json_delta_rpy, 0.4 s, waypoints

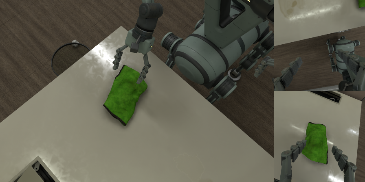R 603 -74 110, 56 13 -82, 22 -98 0, 90. L 380 320 267, 0 0 -100, 0 -100 0, 116. Camera 884 261 1009, -26 -27 -93, -71 70 0

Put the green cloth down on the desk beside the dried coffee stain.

{"right": {"position": {"x": -22.0, "y": -24.3, "z": 62.8}, "rotation": {"roll": 0.0, "pitch": 0.1, "yaw": -0.1}}, "left": {"position": {"x": -0.1, "y": 0.0, "z": 0.2}, "rotation": {"roll": 0.0, "pitch": -0.1, "yaw": 0.0}}}
